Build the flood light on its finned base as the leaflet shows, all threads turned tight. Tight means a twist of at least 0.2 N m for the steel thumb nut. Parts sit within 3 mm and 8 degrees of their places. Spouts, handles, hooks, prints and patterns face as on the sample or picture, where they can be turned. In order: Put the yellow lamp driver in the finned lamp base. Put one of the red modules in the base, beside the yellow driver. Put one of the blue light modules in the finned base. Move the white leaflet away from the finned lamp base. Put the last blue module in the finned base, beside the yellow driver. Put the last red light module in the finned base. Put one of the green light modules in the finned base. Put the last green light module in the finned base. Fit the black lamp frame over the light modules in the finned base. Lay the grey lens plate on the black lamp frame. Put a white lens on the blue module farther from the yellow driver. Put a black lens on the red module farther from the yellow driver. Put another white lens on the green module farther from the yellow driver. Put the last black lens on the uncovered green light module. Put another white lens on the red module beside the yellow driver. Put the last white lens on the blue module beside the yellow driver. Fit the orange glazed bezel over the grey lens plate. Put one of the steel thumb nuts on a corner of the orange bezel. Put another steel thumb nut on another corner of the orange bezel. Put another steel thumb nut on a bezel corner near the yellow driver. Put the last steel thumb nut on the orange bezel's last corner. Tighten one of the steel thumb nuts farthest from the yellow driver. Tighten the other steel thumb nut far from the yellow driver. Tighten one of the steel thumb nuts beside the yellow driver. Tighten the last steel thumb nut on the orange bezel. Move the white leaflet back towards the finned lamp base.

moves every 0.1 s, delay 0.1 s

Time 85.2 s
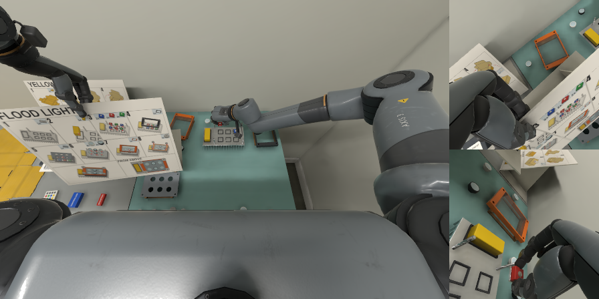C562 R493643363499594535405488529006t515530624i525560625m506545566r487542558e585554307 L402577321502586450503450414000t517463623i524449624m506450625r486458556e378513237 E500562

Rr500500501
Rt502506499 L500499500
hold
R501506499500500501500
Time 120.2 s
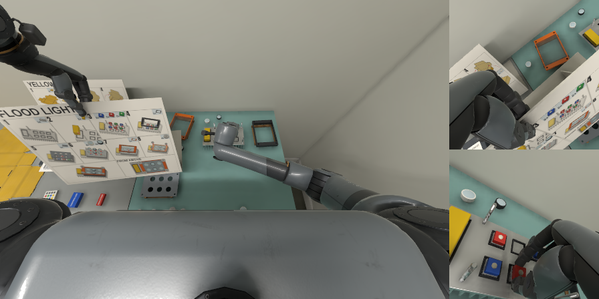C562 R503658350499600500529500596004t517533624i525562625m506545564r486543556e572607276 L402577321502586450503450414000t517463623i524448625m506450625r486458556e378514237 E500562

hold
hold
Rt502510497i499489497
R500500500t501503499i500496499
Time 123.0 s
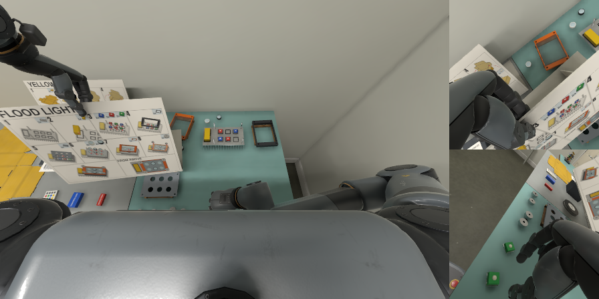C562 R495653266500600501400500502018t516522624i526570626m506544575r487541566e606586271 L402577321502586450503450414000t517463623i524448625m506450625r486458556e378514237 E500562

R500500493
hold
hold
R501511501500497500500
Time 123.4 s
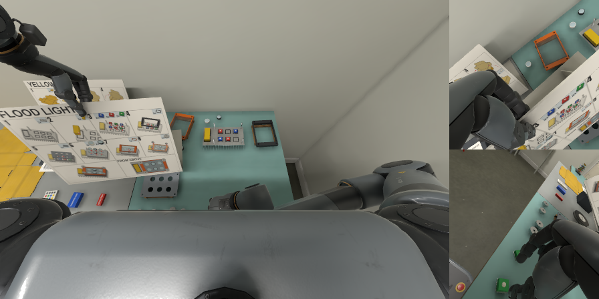C562 R495653262500600500400500495018t516522624i526570626m506544575r487541566e605586274 L402577321502586450503450414000t517463623i524448625m506449625r486458556e378514237 E500562

R502521502500494500500
R501524502500495500500
R501523501500496500500
R501518500
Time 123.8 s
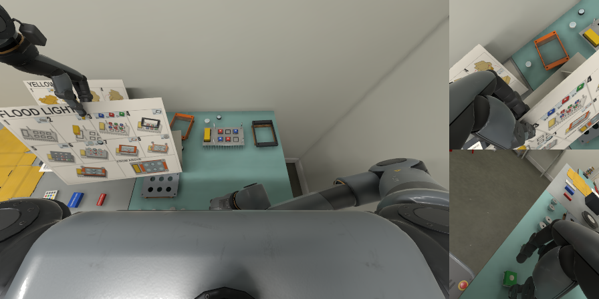C562 R495661263500600500401500489018t516522624i526570626m506544575r487541566e604586275 L402577321502586450503450414000t517463623i524448625m506449625r486458556e378514237 E500562

R501512500
R500506499
hold
hold
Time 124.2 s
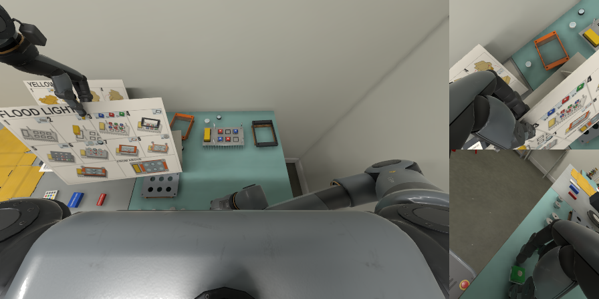C562 R495666263500600500401500487018t516522624i526570625m506544575r487541566e602588275 L402577321502586450503450414000t517463623i524448625m506450625r486458556e378514237 E500562

R501501500t501504500i500495500
R501501500500501499500t500506500i499493500
hold
Rt500505500i499491499
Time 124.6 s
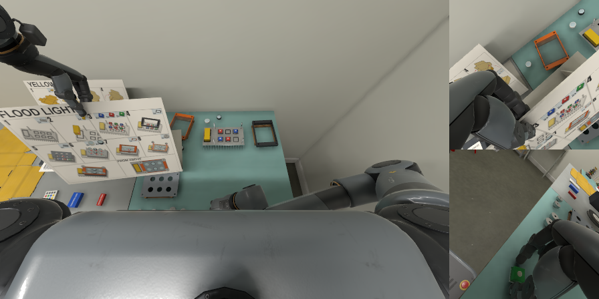C562 R495666263500600500401500488013t517526624i525568626m506544575r487541566e603588275 L402577321502586450503450414000t517463623i524448625m506449625r486458556e378514237 E500562

Rt500505500i499491499
Rt500505500i499492499
Rt500502500i499492499
Rt501504499i500493498
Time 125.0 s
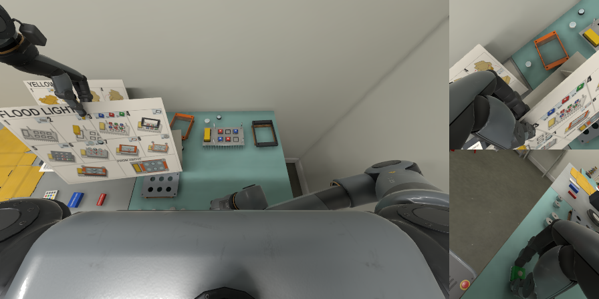C562 R495666263500600500401500488006t516530624i525562626m506544575r487541566e603588275 L402577321502586450503450414000t517463623i524448625m506449625r486458556e378514237 E500562

Rt501508497i499490496m500500497r500500498
Rt502513496i499487495r500500497
Rm500500497
Rm500500497r500500497
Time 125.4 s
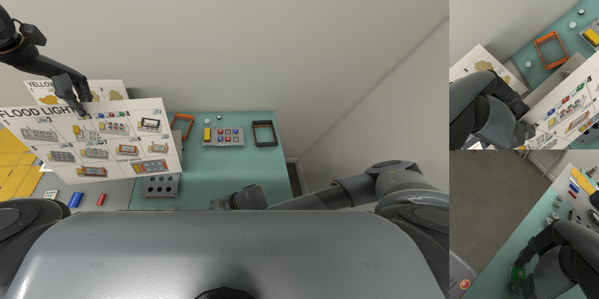C562 R495666263500600500401500488005t516531623i525560625m506544572r487541564e603588275 L402577321502586450503450414000t517463623i524448625m506450625r486458556e378514237 E500562

Ri499487495m500500497r500500497
Rm500500497
R501500500m500500497r500500497 Lt503475489i499514494
R501493500
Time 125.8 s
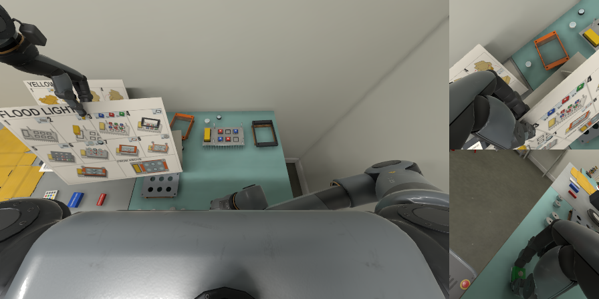C562 R495666263500600500401500488005t516531623i525560625m506544569r487541561e603588275 L402577321502586450503450414000t517463623i524448625m506449625r486458556e378514237 E500562

R501484503500498500500m500500497r500501497
R503478519500492500500
R507477535499485500500m500500497r500501498
R508481544499482500500e483436558
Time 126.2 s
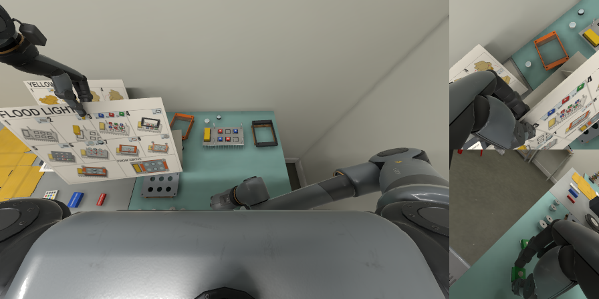C562 R496659269500600500402500480005t516531623i525560625m506544566r487542558e603583281 L402577322502586450503450414000t517463623i524448625m506450625r486458556e378514238 E500562

R508487547499482500500
R507491542499484500500t503512497m500501499r500501499
R506493533499488500500
R506495528500490499500e464453525
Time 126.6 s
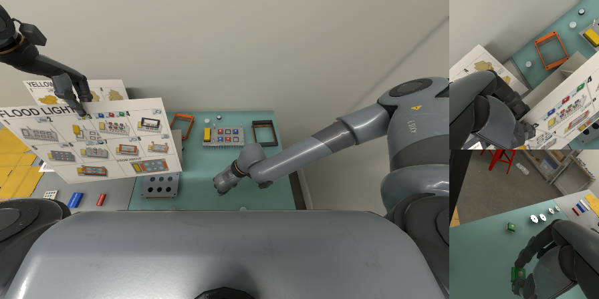C562 R500654286500600499410499457005t516531623i525560625m506545564r486542557e593554302 L402577321502586450503450414000t517463623i524448625m506450625r486458556e378514237 E500562

R506496527501491499500e480475512
R506495530500489499500e502503499
R509493541499484500500
R512491550498480500500
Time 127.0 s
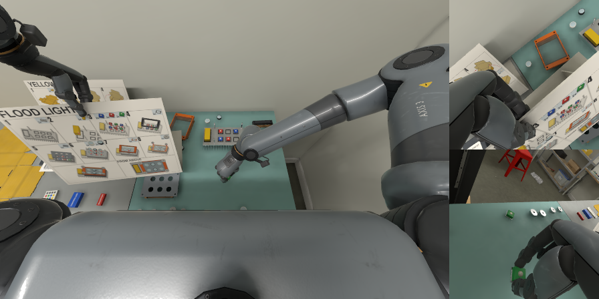C562 R503652300501600501418501443005t516531623i525560625m506545564r486543556e586543308 L403577321502586450503450414000t517463623i524448625m506450625r486458556e378513237 E500562

R511489555499479500500
R510490554499479500500e483511507
R510491555499479500500e476511509
R510491555500479500500e471510510
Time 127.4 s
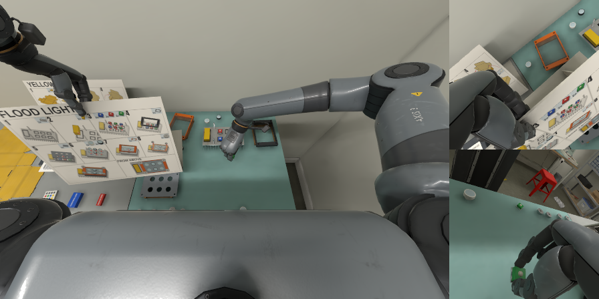C562 R507648324499600499440499420005t516531623i525560625m506545564r486543556e584551308 L402577321502586450503450414000t517463623i524448625m506450625r486458556e378514237 E500562

R511492555500480500500e465510510
R511492551501482500500e462508510
R508494538501486499500
R505496525501490499500t504512497
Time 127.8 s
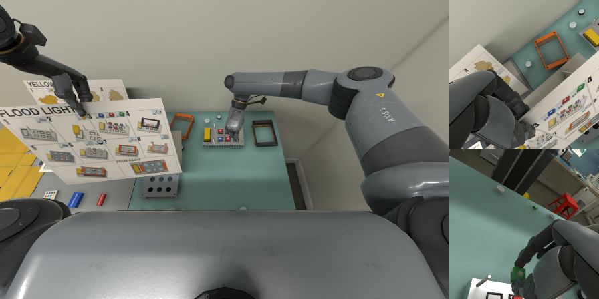C562 R511644347498600499464498407005t516531623i525560625m506545564r486543556e569555313 L402577321502586450503450414000t517463623i524448625m506450625r486458556e378513237 E500562

R503499511
hold
hold
hold
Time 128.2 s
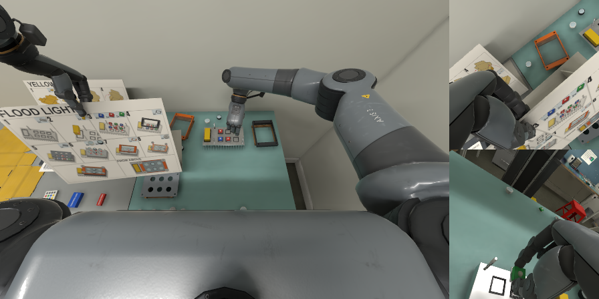C562 R512644351499600499470499405005t516531624i525560625m506545564r486543556e563557314 L402577321502586450503450414000t517463623i524448625m506450625r486458556e378514237 E500562

hold
R500510500500501500500
R500521500500502500500
R500525499501502500500
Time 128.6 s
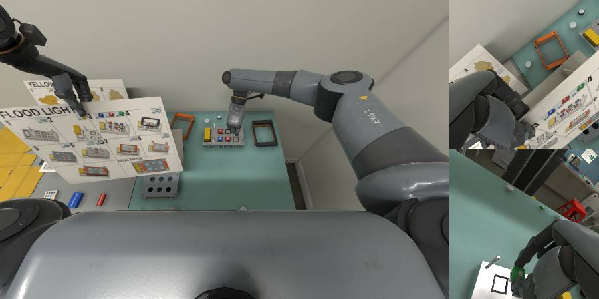C562 R512647351499600500469499405005t516531624i525560625m506545564r486543556e562558314 L402577321502586450503450414000t517463623i524448625m506450625r486458556e378514237 E500562

R500524500
R500519500500501500500
R500514499
R501507499
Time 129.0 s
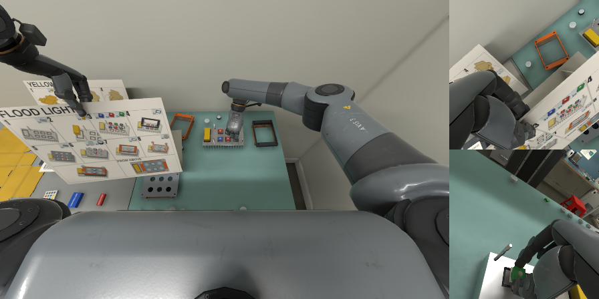C562 R512656351499600500467500405005t516531624i525560625m506545564r486543556e558565312 L402577321502586450503450414000t517463623i524448625m506450625r486458556e378514237 E500562

hold
hold
hold
hold
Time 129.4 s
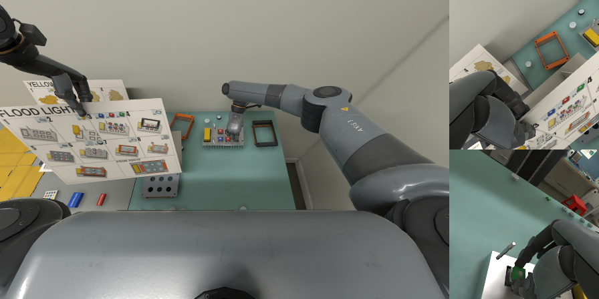C562 R512657351499600500467500405005t516531624i525560625m506545564r486543556e557566312 L402577321502586450503450414000t517463623i524448625m506450625r486458556e378514237 E500562

R500500500
R500501501
R500501501501500500500
R500502500
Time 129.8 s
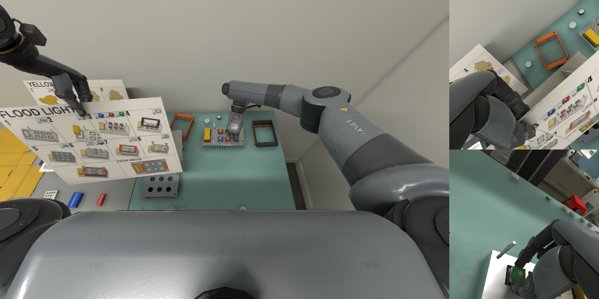C562 R512658351499600500467500405005t516531624i525560625m506545564r486543556e557566312 L402577321502586450503450414000t517463623i524448625m506450625r486458556e378514237 E500562

R501503500e497499501
R500503499
R500503500
hold
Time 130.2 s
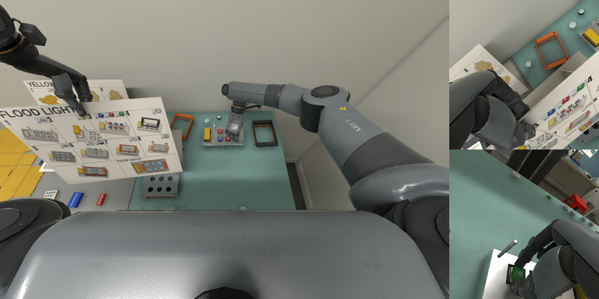C562 R512658352499600501467501405005t516530624i525559625m506545564r486543556e556566312 L402577321502586450503450414000t517463623i524448625m506450625r486458556e378514237 E500562

R500500500
hold
hold
hold
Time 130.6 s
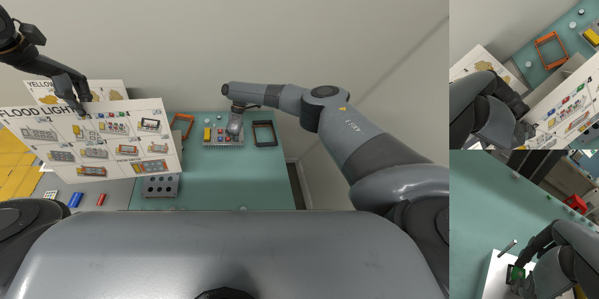C562 R512658352499600501467500405005t516530624i525559625m506545564r486543556e556566312 L402577321502586450503450414000t517463623i524448625m506450625r486458556e378514237 E500562

hold
hold
Rt502511497i499491497
Rt501504499i500497499
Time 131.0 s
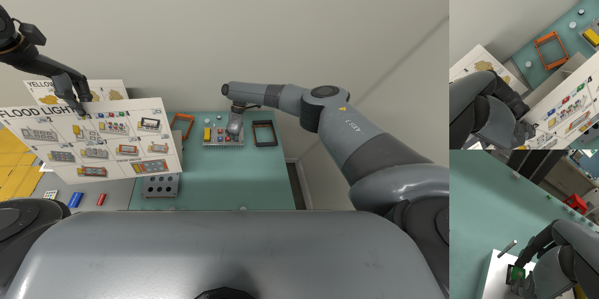C562 R512658352499600501467501405005t516530624i525559625m506545564r486543556e556566312 L402577321502586450503450414000t517463623i524448625m506450625r486458556e378514237 E500562

R501500500t500499500i500501500
Ri500501500
Rt500498500i500501500
Rt500498500i500502500
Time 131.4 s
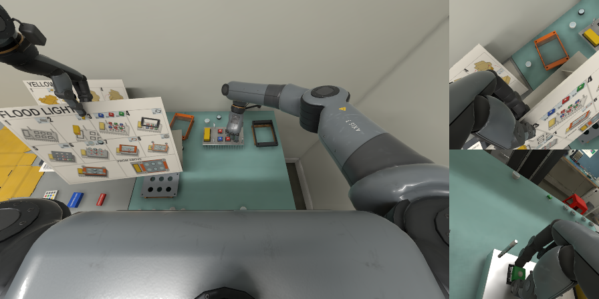C562 R512658352499600501467501405008t516529624i525562625m506545564r486543556e556566312 L402577321502586450503450414000t517463623i524448625m506450625r486458556e378514237 E500562

Rt500497500
Rt500498500
Rt501500500i500502500m500499504r500499504
Rm500500506r500499505
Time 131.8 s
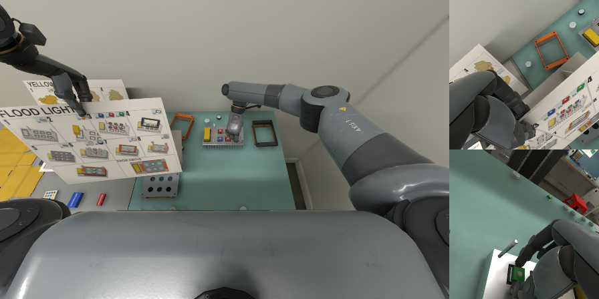C562 R512658352499600501467501405012t516526624i525563625m506545564r486543556e556566312 L402577321502586450503450414000t517463623i524448625m506450625r486458556e378514237 E500562

Rm500500506r500499505
Rt500501500m500500506r500499505
Rm500500505r500499505
R500499499t500499500i500502500m500499504r500499505
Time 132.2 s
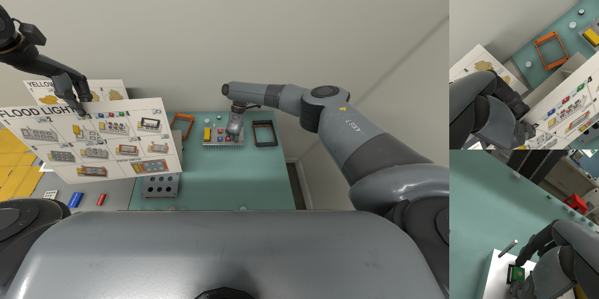C562 R512658352499600501467501405011t517527624i525565625m506544571r487541563e556566312 L402577321502586450503450414000t517463623i524448625m506450625r486458556e378514237 E500562

R500492499t500495500i500506500
R499484498500501500500
R493482483500504500500t500496500m500500501
R485483463500508500500e534479501
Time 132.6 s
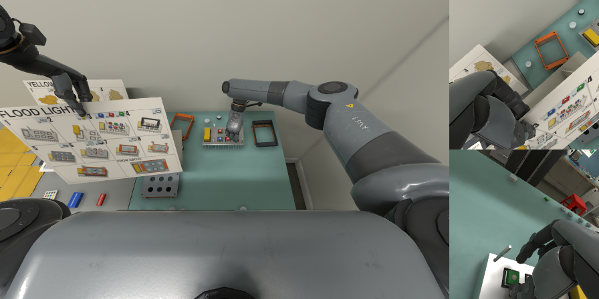C562 R512654350499600501466501406017t517523624i526570625m506544574r487540567e559564312 L402577321502586450503450414000t517463623i524448625m506450625r486458556e378514237 E500562

R481489450500511500500e534481498
R479496445499512500500e527487496
R478501444499512501500e520491496
R477503444500512501500e514492497
